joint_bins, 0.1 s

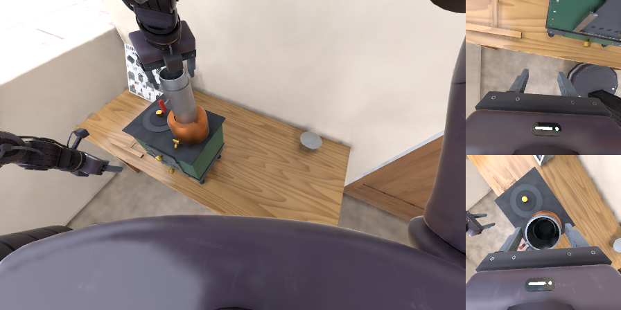R joints 135 -9 -105 77 -62 29 -29, 491 178 515, 34 22 -92, 55 -84 0, 88. L joints 108 110 -118 111 -63 -3 69, 364 485 220, 32 -12 -94, -35 -94 0, 60. Torso joints 728. Base. Camera 121 7 763, 50 2 -86, 4 -100 0

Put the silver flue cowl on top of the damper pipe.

132 130 130 129 125 131 128 204 128 128 128 128 128 128 128 139 128 128 128 128
